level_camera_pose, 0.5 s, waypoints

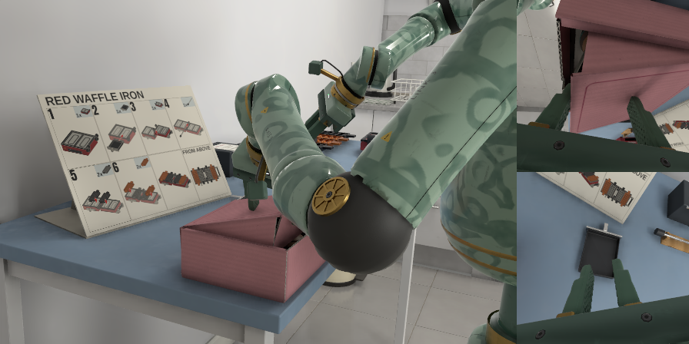R 106 206 1182, -59 74 33, 3 -39 92, 25. L 36 268 850, 9 85 52, -90 -16 41, 66. Base. Camera 391, 1 24 97, 100 -3 0
R527551546441574533503461592025 L509567463509585552410484541066 B500500500

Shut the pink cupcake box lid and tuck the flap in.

R526552546442574533503461592025 L510570462520586546409500541058
